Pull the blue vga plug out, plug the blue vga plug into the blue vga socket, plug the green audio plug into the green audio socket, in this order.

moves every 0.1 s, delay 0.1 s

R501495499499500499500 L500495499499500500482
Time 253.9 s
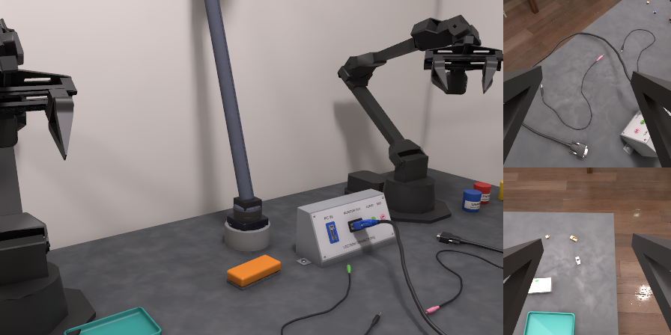C516 R442534376546563438425491435066 L605525492477553419404500528066

L499497497499503498500
L498500494499508495500
L496506490499516490500
L494511488500524486500
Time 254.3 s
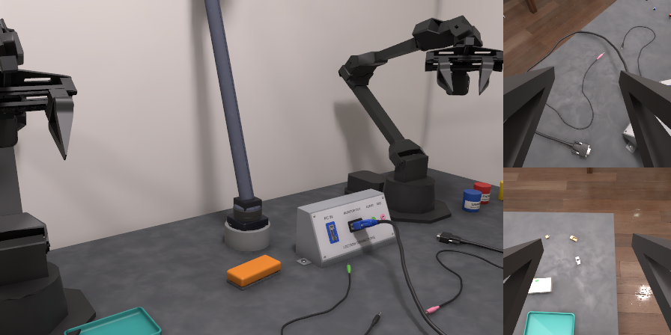C516 R442534376546563438425491435066 L605526491475554420405503531048

L492517486499531483500
L490521484497537482500
L488523484495541481500
L487525484493544482500
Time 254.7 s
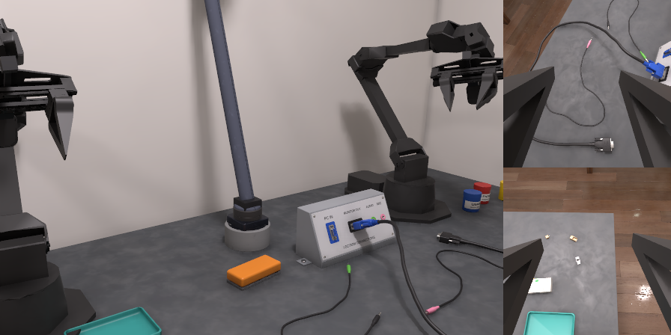C516 R442534376546563438425491435066 L604534487461561431423519561048

L485525485490546484500
L484526486487547486500
L483526487485548489500
L482526489483548492500
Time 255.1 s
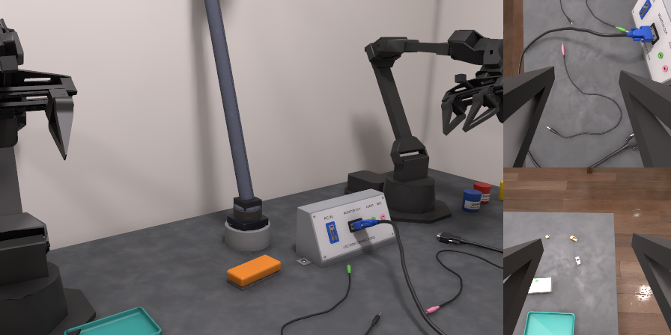C516 R442534376546563438425491435066 L600545483442565451467537587048

L482526490481547495500
L481525492479546498500
L481525493476545501500
L480525495474544504500
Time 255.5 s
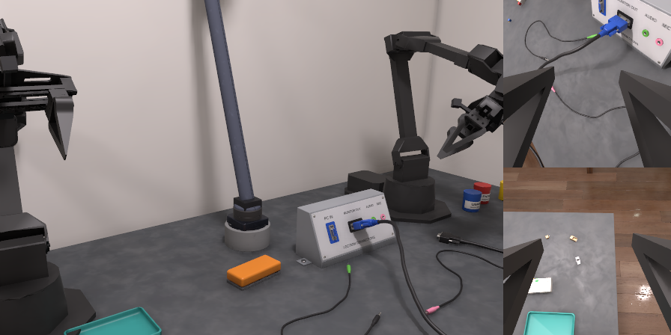C516 R442534376546563438425491435066 L594555481426562473516555582048

L479526499473543507500
L477528502472541510500
L475529505471539513500
L473531505470537515500
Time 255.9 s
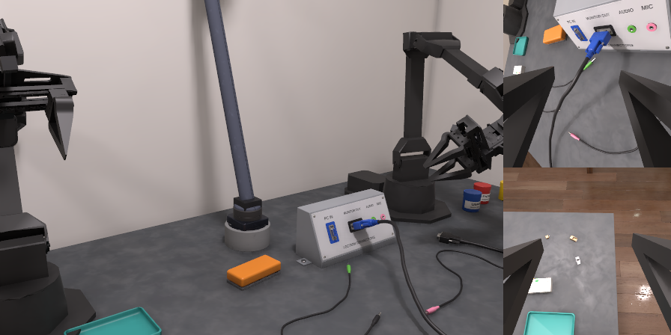C516 R442534376546563438425491435066 L588565481414552495544577546048

L472532507470534517500
L471533507469530517500
L472532507471525516500
L472530508473520514500
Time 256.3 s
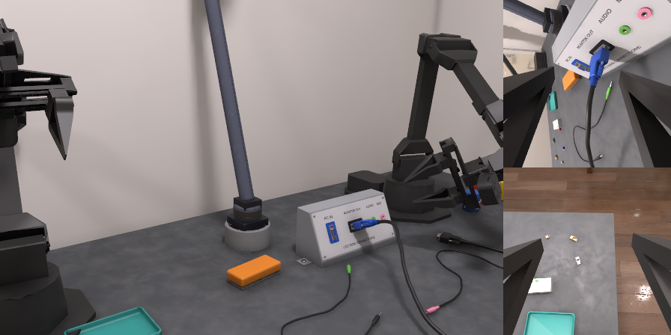C516 R442534376546563438425491435066 L579577483408537514536593495048

L474527508477515511500
L477523508482510507500
L481518507487506505500
L486512505491504503500
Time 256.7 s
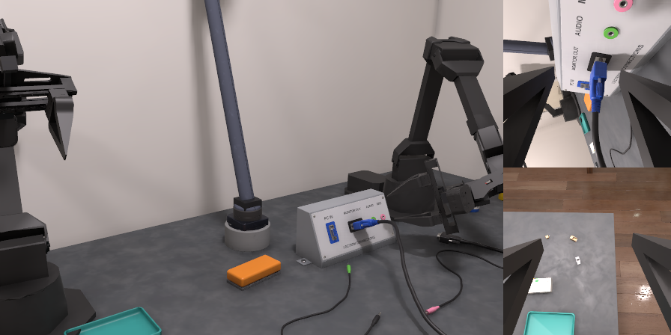C516 R442534376546563438425491435066 L573585485407532520526592471048

L490507503494502502500
hold
hold
hold
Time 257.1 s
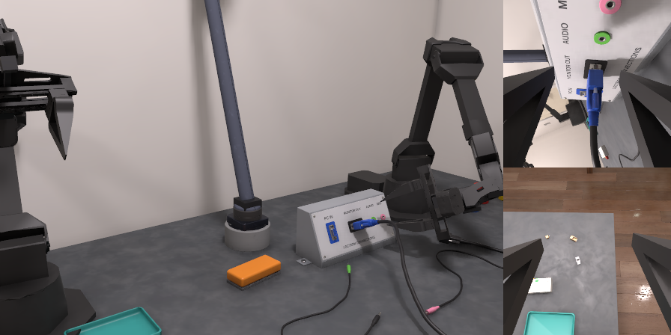C516 R442534376546563438425491435066 L570588486407532520524591465048

L497499499499500501494
L492500492498499501500
L485501485496497502500
L477504482496496503500
L471507483496495504494
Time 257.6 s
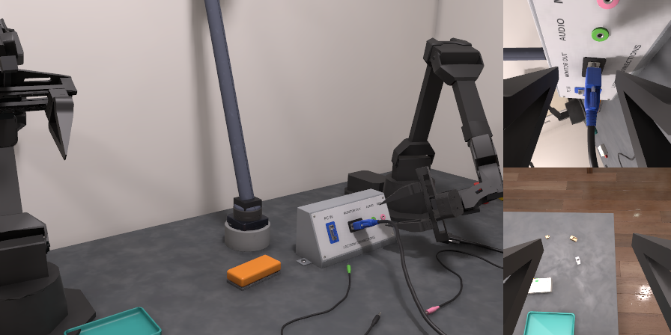C516 R442534376546563438425491435066 L568589484407531518524591465042

L471507488497496504500
L473506492497497503492
L478504497498498502500
L483503500
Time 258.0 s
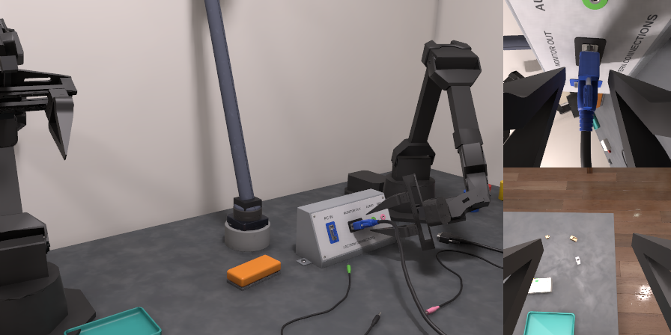C516 R442534376546563438425491435066 L561591481405529513522590464028

hold
hold
hold
L498498500500500500472
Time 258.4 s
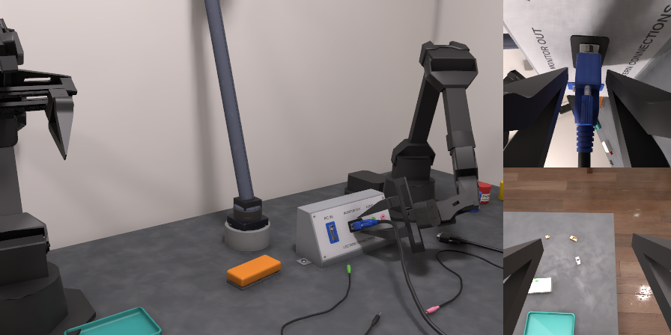C516 R442534376546563438425491435066 L557593481405528512522590464028

hold
hold
hold
hold
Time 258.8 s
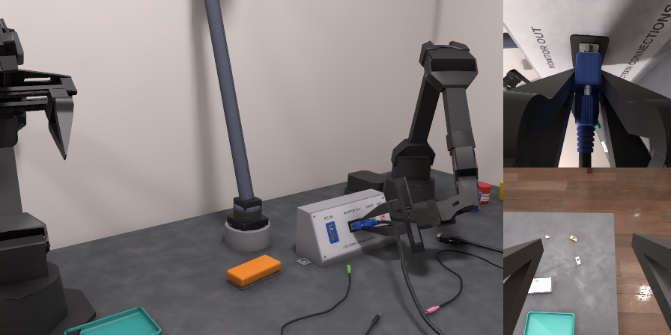C516 R442534376546563438425491435066 L557592481405528512522591464014

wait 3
L503494494497498501500
L508490487496495501500
L513487480495492501500
L518484474494489502500
L522482469493487502500
L526480464492485502500
L529478461491484502500
L530478459491483502500
L528479461491484502500
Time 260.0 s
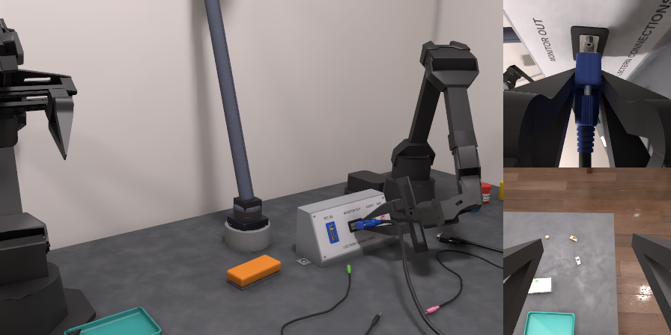C516 R442534376546563438425491435066 L560591477404527506524590464014

L513485480
hold
L503488491495498500500
hold
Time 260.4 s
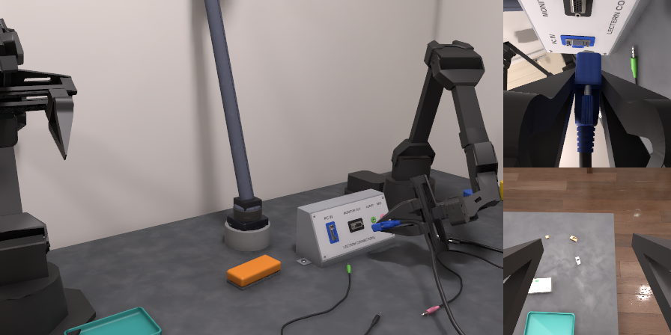C516 R442534376546563438425491435066 L565589471404527496526589463014

hold
L499491497500498497500
L494492499504497494500
L490493499508496490500
L486493499510495487500
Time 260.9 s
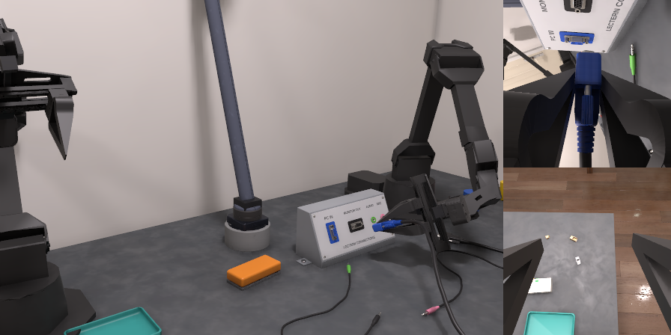C516 R442534376546563438425491435066 L565589470404529495529590466014

L486492497511494485500
L487491494511493484500
L488490493511493484500
L487489491510493484500
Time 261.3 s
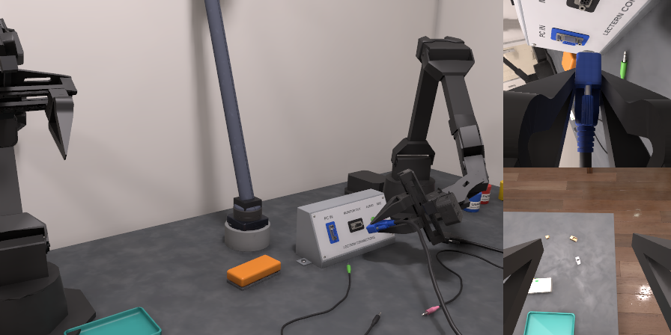C516 R442534376546563438425491435066 L561589471410544495544588484014

L487489492510493484500
L486489492510493484500
L486489493510494485500
L486490494510494485500
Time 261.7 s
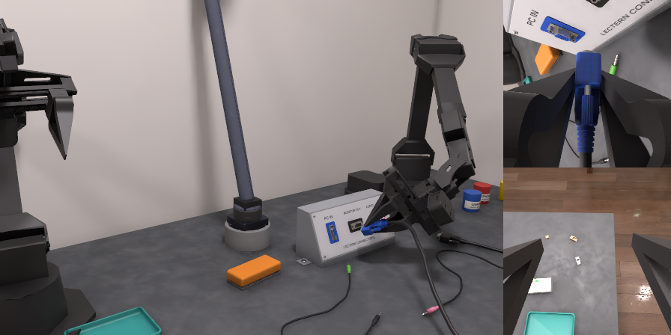C516 R442534376546563438425491435066 L558590470420559497559580504014

L488491495509495487500
L490493496507496489500
L491494497506498491500
L492495497507498492500
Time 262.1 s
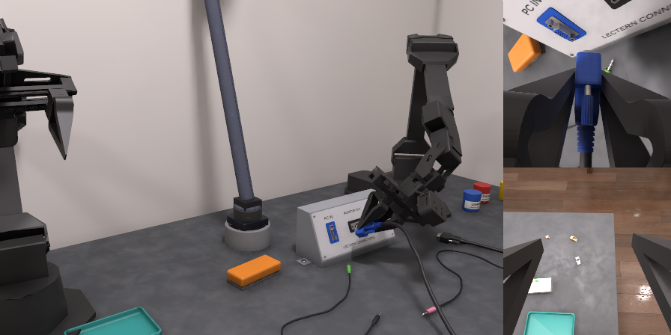C516 R442534376546563438425491435066 L554591470431572503571567521014

L490495497509496490500
L488496497511495487500
L487495497512495485500
L486496496513495485500
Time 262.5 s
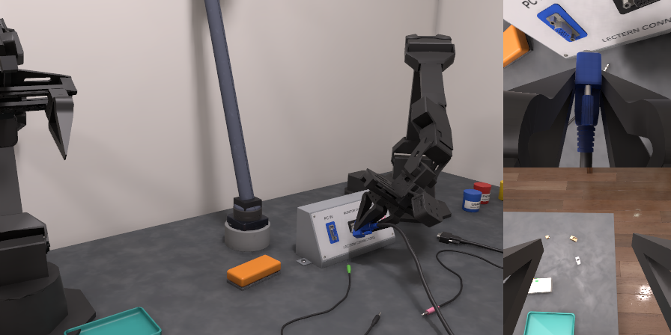C516 R442534376546563438425491435066 L552591470440579509577555534014

L487496497513495484500
L487496497513494484500
L487495498513494484500
L486495498513495485500
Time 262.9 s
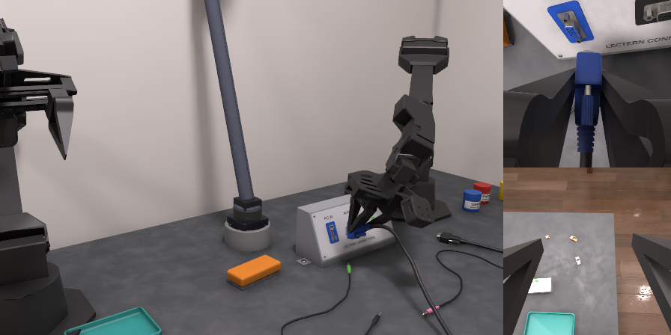C516 R442534376546563438425491435066 L549592471453586520581533548014

L487494498512495486500
L488494498510496488500
L490493498508497490500
L492493498505498493500
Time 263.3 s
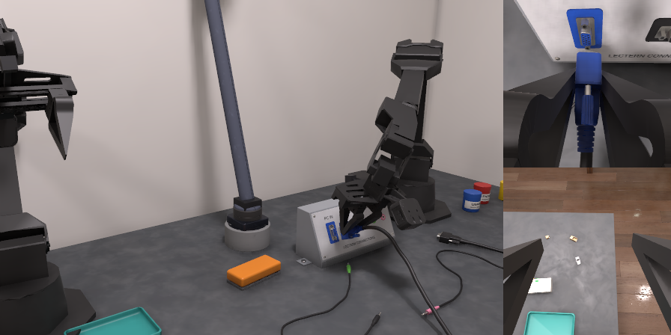C516 R442534376546563438425491435066 L546593471466589531582512556014

hold
hold
hold
L497496501500500500500
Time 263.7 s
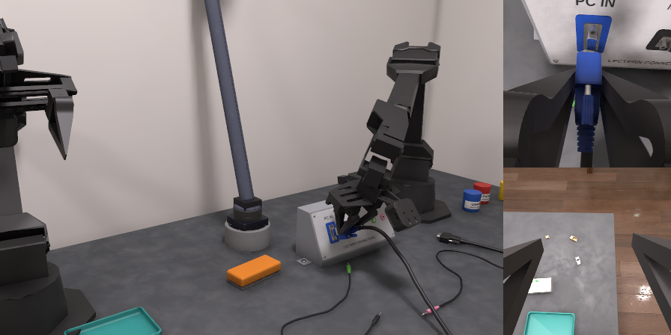C516 R442534376546563438425491435066 L545593472470589534581505558014

L497499505501500499500
L497500506502500499500
L496501506
hold
hold
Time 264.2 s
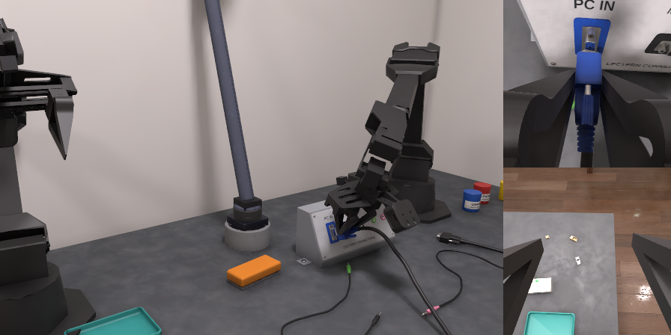C516 R442534376546563438425491435066 L545594473471589536581503558014

hold
hold
L496494503498500502500
L494491504496500503500
L492490505
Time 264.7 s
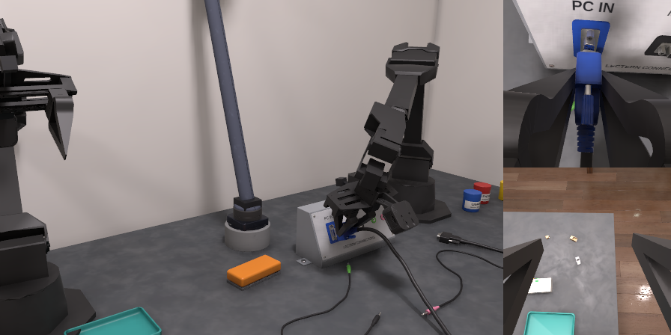C516 R442533376546563438425491435066 L545594473471588537581502558014

L490488505497501503500
L489488507498502503500
L488491508499503502500
hold
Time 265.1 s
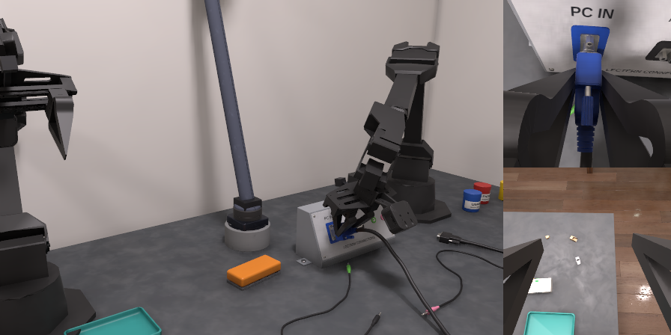C516 R442533376546563438425491435066 L544594474470589535581504559014

L488491508
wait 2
L484494515499504500500
L479497521500505498500
L474499528501507498500
L469501535503509499500
L465502540505511501500
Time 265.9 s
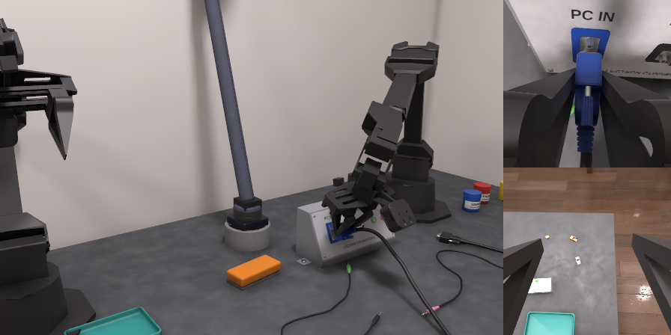C516 R442533376546563438425491435066 L544595474472590534581502559014

L462503545506512501500
L460504548507513501500
L459504549
L459504550
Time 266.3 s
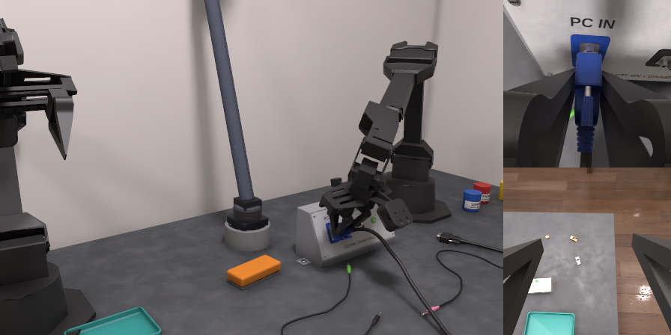C516 R442533376546563438425491435066 L543595475473590534581502559014

L460503547
L469500534505509502500
L480496519502505502500
L491492506499502502500
L500488495496499502500
L504486491496497502500
L506486488495497501500
L507486487
hold
hold
L502487493496498502500
L497487498497499502520
L496488499
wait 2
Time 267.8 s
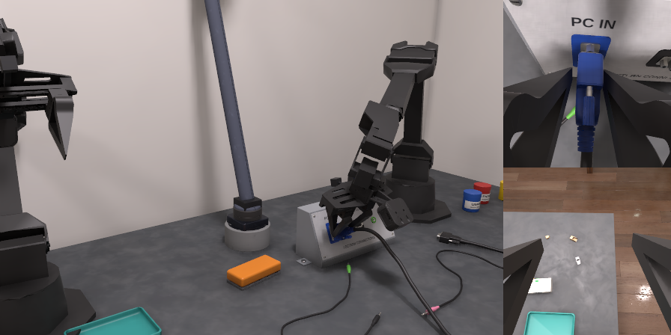C516 R442533376546563438425491435066 L543595475473590534581502559031

L498486499
L501476493
L505464487496501502500
L507455480497504502500
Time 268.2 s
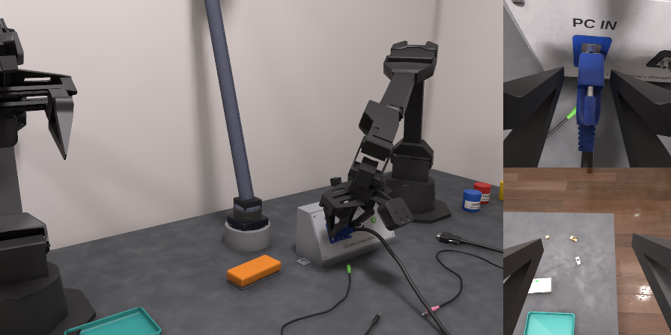C516 R442533376546563438425491435066 L543595475473590534581502559034

L508453476497507501500
L504461479498510501500
L499474484498513500500
L494484488499514500500
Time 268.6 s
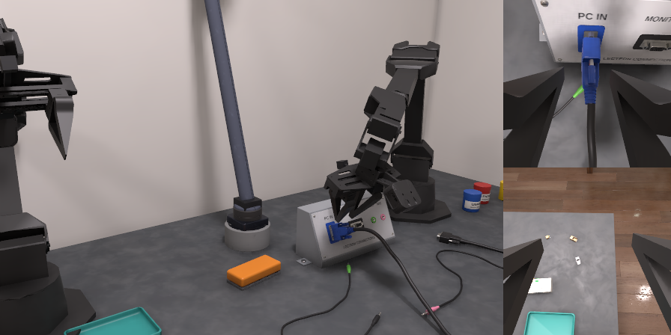C516 R442533376546563438425491435066 L545584470475590535584502554034

L492488490499515500492
L488492491499519500500
L486495490499523500500
L485498489499526500500
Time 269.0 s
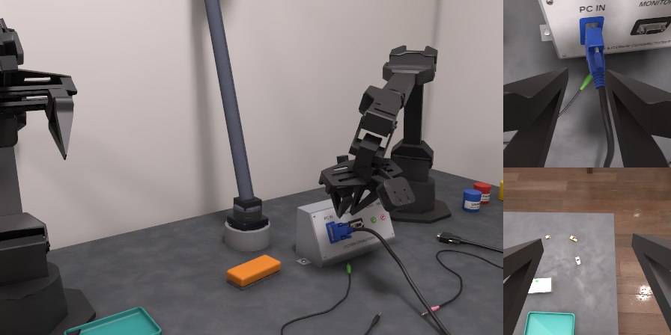C516 R442533376546563438425491435066 L544582467483590541593501538026

L485500489500527500500
L487503489501526500500
L490506490502526499500
L493510491503526499500
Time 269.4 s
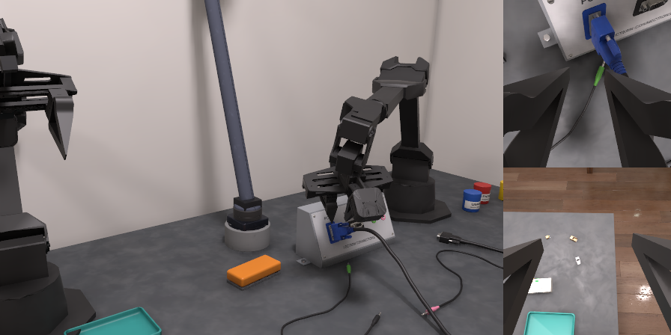C516 R442533376546563438425491435066 L541585464496589546599499510026

L496514492504526499500
L501519494505525499500
L506523495507523499500
L513526498509520498500
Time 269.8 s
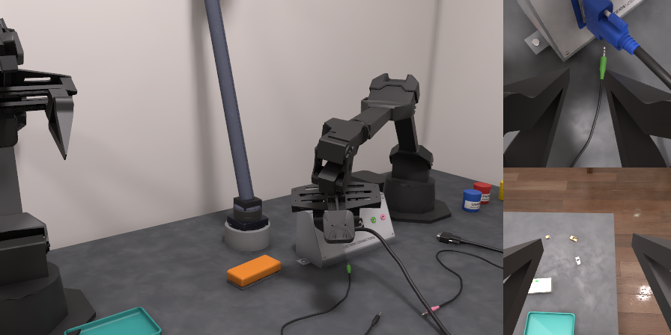C516 R442533376546563438425491435066 L541592462511585551598498482026

L518526500510516498500
L517521500508512498500
L514515500505508499500
L510507499503505499500
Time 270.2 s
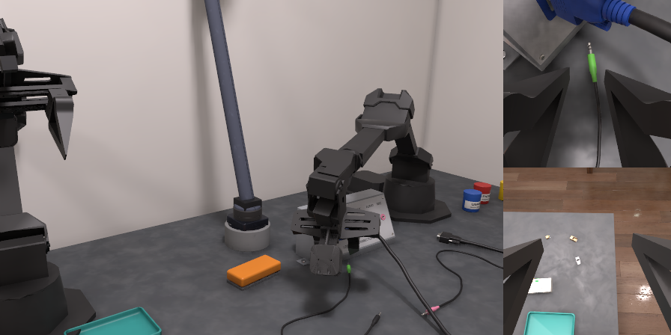C516 R442533376546563438425491435066 L545601463523579557593499464026

hold
hold
hold
L501494501498500501500
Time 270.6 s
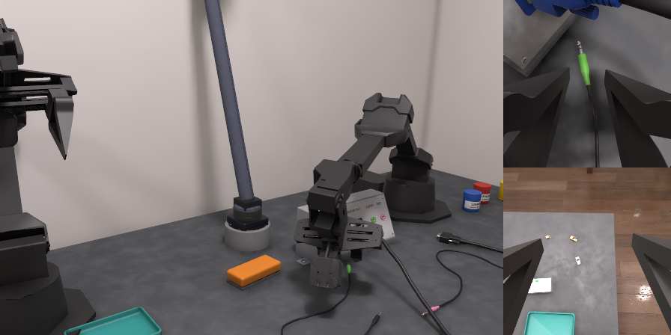C516 R442533376546563438425491435066 L547603463525577558592499462026

L500493504497500502500
L500496508
L499496510
L499501510
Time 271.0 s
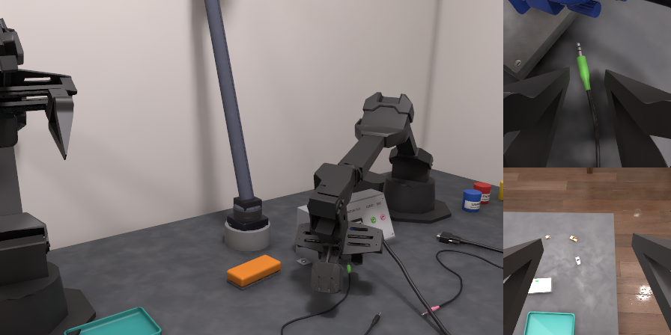C516 R442533376546563438425491435066 L548606465525577559592499462026

L498507508498501502500
L497505505
L497500501
L497498500
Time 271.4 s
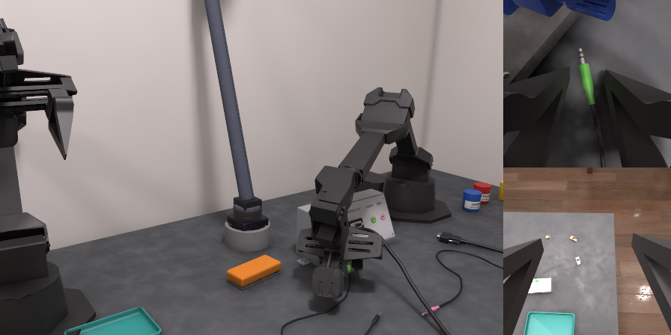C516 R442533376546563438425491435066 L548610468525577559592499462026

L497499500499501501474
hold
hold
hold
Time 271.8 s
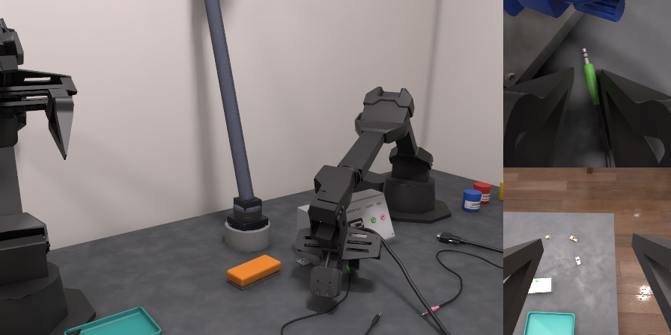C516 R442533376546563438425491435066 L547610468525577558592500461011

hold
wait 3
L496489490497498503500
L490480483496496506500
L482469475493493510500
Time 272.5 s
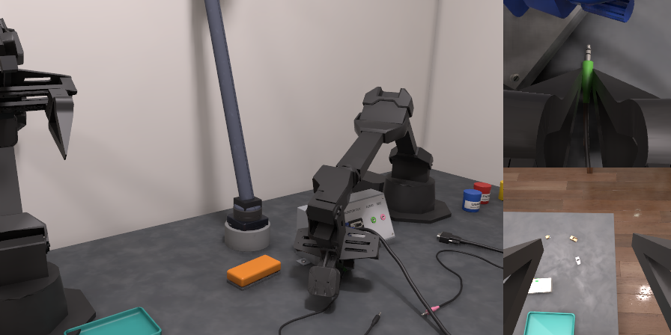C516 R442533376546563438425491435066 L547610468524578558592500461007

L479459471492490513500
L481449473490488516500
L485441477489487519500
L491435483487486521500
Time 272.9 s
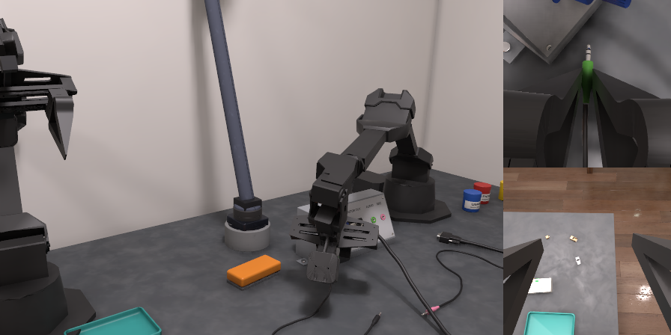C516 R442533376546563438425491435066 L541602462512582556595508468007

L496428488485486522500
L503432496485486522500
L509441503487486521500
L515450508487486521500
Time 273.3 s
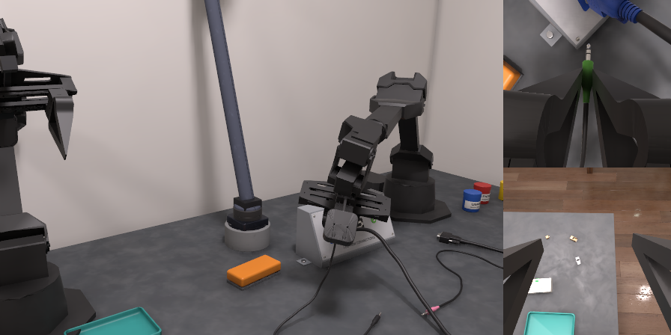C516 R442533376546563438425491435066 L539587458488588547595524480007

L521460512487485521500
L527471516487485520500
L532480519487484520500
L537490522487484519500
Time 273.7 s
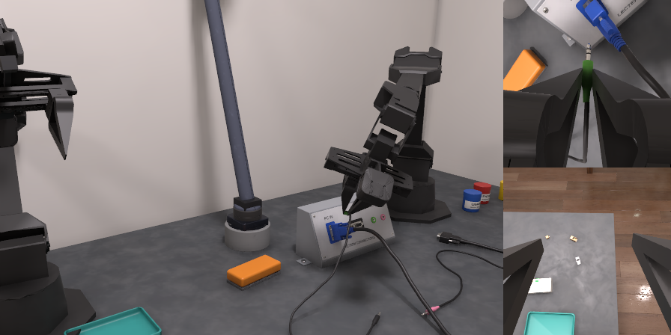C516 R442533376546563438425491435066 L545577462463587533590542490007

L540498524487484519500
L542506525488484518500
L542511527488484517500
L540515529489484517500
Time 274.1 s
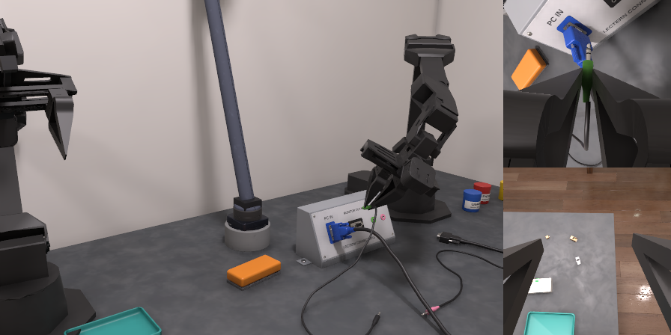C516 R442533376546563438425491435066 L557578469443581517582558498007

L536517531489484516500
L529517530490485515500
L521515526491487513500
L512512521493490510500
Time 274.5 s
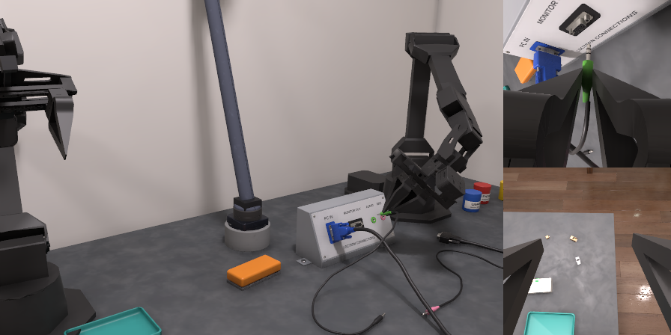C516 R442533376546563438425491435066 L570586480428569497569572503007

L506508515495493507500
L503503509496495504500
L501499504
hold
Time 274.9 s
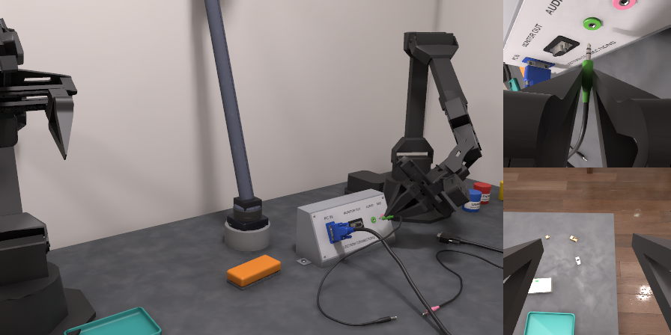C516 R442533376546563438425491435066 L572590485424564490564577504007

L501496499
hold
hold
hold
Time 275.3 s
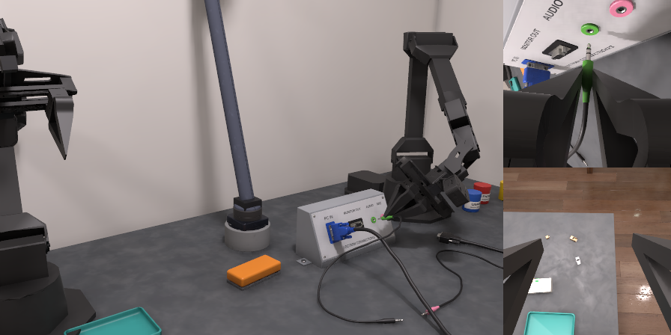C516 R442533376546563438425491435066 L572590486424564489563577505007

hold
hold
hold
hold
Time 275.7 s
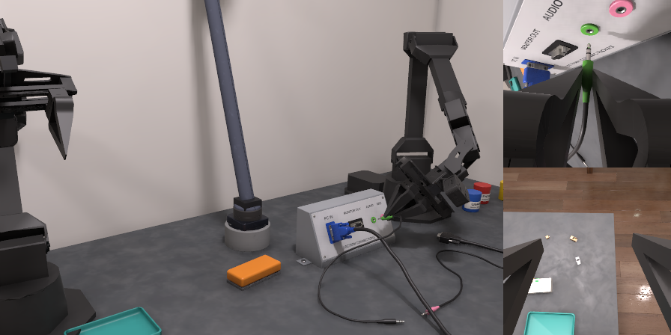C516 R442533376546563438425491435066 L572590486424564489563577505007

hold
hold
hold
hold
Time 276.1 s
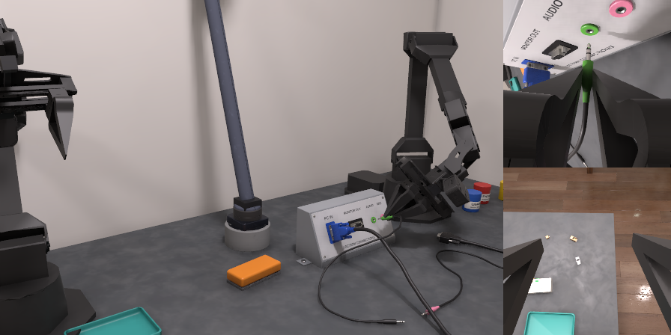C516 R442533376546563438425491435066 L572590486424564489563577505007

hold
L498496501
L496498503
L494498504497499501500
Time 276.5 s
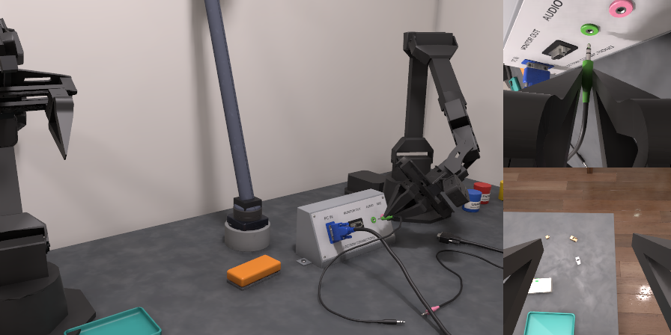C516 R442533376546563438425491435066 L572590486424564489563577505007

L493498504
L494498504
L495498504499501500500
L496498504
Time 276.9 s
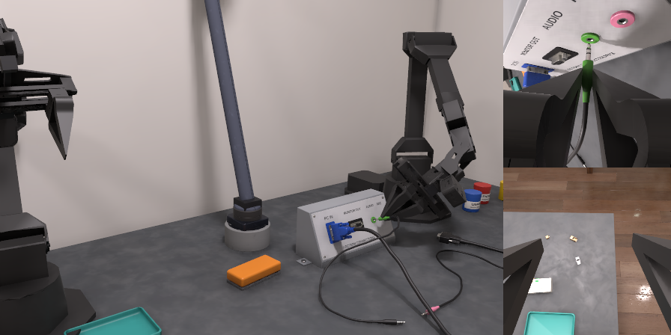C516 R442533376546563438425491435066 L570591487423563487563578505007

L495497504499502500500
L496497504
hold
hold
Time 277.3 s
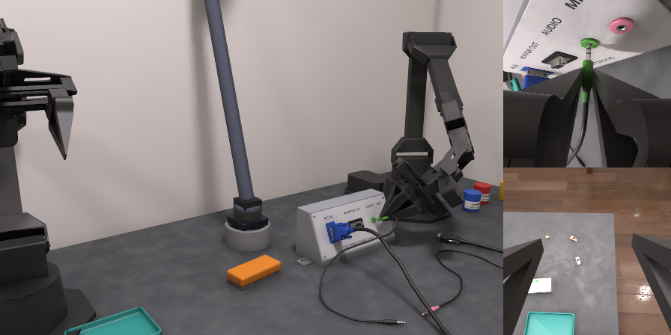C516 R442533376546563438425491435066 L570592488424563488563577505007

hold
L493499507500502501500
L490502512501503501500
L487505517502505501500
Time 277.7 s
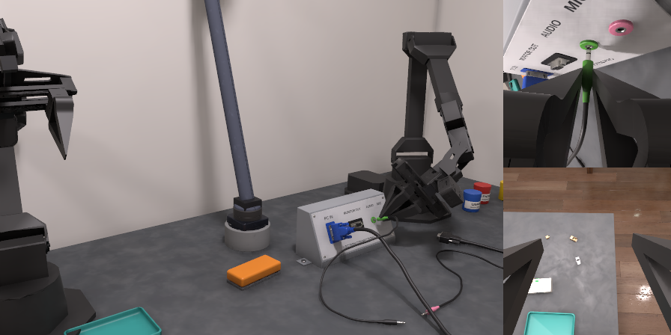C516 R442533376546563438425491435066 L570592488424563488563577505007

L485506521502507500500
L485506523503508500500
L484507525
L483507526504510500500
